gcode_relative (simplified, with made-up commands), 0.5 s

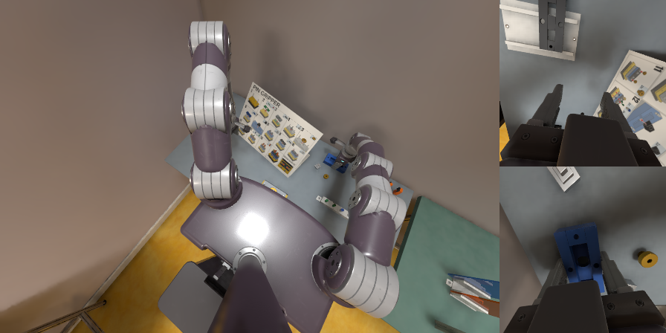R 582 -126 23, 0 0 -100, -100 -1 0, 56. L 325 380 148, 1 1 -100, 100 -1 1, 65. Base. Camera -9 34 919, 31 22 -92, 57 -82 0

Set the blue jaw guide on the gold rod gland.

T1 G91 G1 X-10.3 Y-7.7 Z43.4 A0.0 B0.0 C0.0 S45.5
